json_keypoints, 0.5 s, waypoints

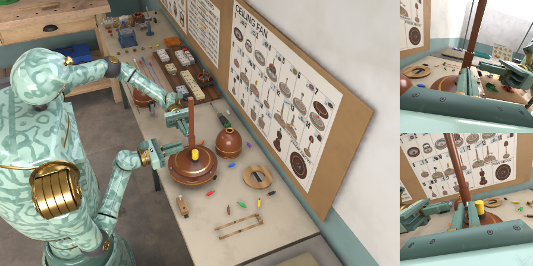R 473 8 166, 100 1 0, 1 -100 -2, 10. L 526 74 159, -1 -100 0, -100 1 1, 2. Base. Camera 212 -854 1103, 27 67 -70, 93 -38 -1
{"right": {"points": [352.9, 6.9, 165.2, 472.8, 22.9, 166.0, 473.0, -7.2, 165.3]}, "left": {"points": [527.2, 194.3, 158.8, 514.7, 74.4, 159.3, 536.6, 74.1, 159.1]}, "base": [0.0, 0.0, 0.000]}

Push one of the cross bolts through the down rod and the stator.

{"right": {"points": [365.5, 6.6, 165.6, 485.4, 17.6, 166.3, 485.6, -2.4, 165.9]}, "left": {"points": [527.3, 194.2, 158.8, 515.7, 74.3, 159.2, 535.8, 74.1, 159.1]}}
